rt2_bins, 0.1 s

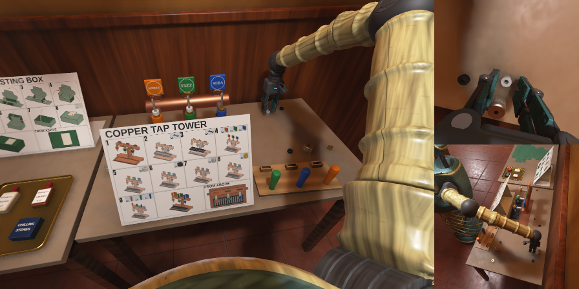R 812 -624 761, 0 0 -100, 24 97 0, 37. Base. Camera 125 -34 1321, 66 -29 -69, -40 -92 0

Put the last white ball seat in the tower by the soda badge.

0 128 128 123 128 128 128 171 128 128 128
